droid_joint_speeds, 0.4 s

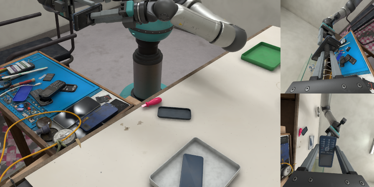R joints 73 40 -56 102 -41 49 -141, 390 66 304, -10 99 -8, -2 8 100, 55. L joints 50 74 -27 126 120 -39 105, 397 101 299, 46 -87 -19, -61 -15 -78, 17. Torso joints 26. Camera 912 733 606, -60 -52 -61, -65 76 0

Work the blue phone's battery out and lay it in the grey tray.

[-0.45, -0.08, 0.25, 0.06, 0.19, -0.16, -0.37, 0.43, 0.28, -0.06, -0.05, 0.04, -0.39, -0.30, -0.08, 0.51, 0.000]
